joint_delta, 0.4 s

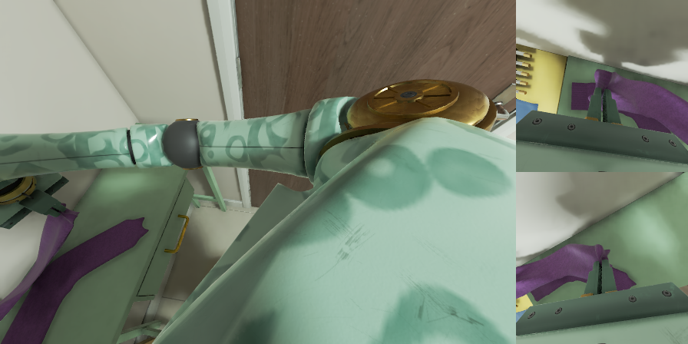R joints 72 -10 -57 63 77 -112 80, 569 90 955, 26 14 -96, 24 -97 -8, 3. L joints 115 59 -125 113 94 -78 109, 490 337 935, 25 14 -96, 48 -88 0, 5. Torso joints 325. Base. Camera 111 -56 1347, 32 -44 -84, -81 -59 0

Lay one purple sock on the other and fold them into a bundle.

R462523494546489489586497 L415489524478441537529501 T498 B500500500
